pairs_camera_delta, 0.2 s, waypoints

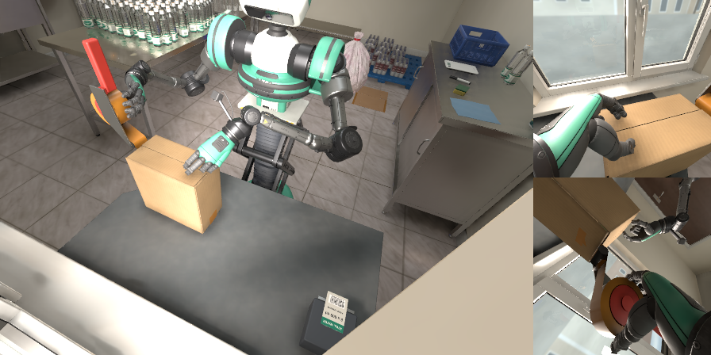R -463 -218 768, -46 57 -68, 87 44 -23, 96, tips 1 -13 120, 22 108 121, 5 106 123, -14 101 120, -30 89 109. L -216 -44 759, -63 42 65, 37 -58 73, 45, tips 17 -18 123, 24 -75 125, 7 -80 125, -10 -40 65, -22 -39 59. Base. Camera 792, 8 -69 -72

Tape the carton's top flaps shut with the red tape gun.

R: position x=+20 y=+1 z=-16 rotation rx=+0.4 ry=-1.1 rz=+1.1 grip=-6 thumb thumb_x=-3 thumb_y=+38 thumb_z=+3 index index_x=-2 index_y=-8 index_z=+2 middle middle_x=-1 middle_y=-12 middle_z=+1 ring ring_x=+1 ring_y=-12 ring_z=+1 little little_x=+4 little_y=-9 little_z=+1 | L: position x=-1 y=+9 z=+8 rotation rx=+0.3 ry=+0.6 rz=-0.6 grip=-23 thumb thumb_x=-1 thumb_y=-13 thumb_z=-1 index index_x=-1 index_y=+4 index_z=+0 middle middle_x=-2 middle_y=+9 middle_z=-1 ring ring_x=+0 ring_y=+0 ring_z=-4 little little_x=+1 little_y=-1 little_z=-4 | base forward=+0 left=-1 turn_left=+0.0
